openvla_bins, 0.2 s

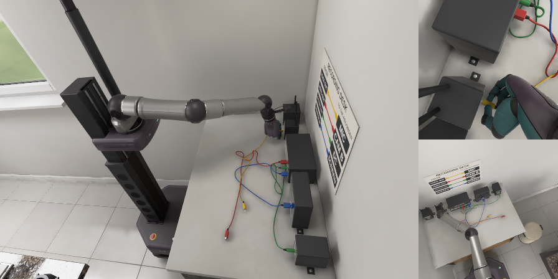R 386 -45 1244, 57 7 82, -4 100 -6, 0, tips 17 36 106, 18 56 109, 6 45 62, -10 43 55, -22 42 50. Base. Camera 911, -18 -71 -68

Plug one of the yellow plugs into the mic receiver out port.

130 128 128 128 128 128 0 129 130 126 129 126 126 128 128 128 128 128 128 128 128 128 128 128 128
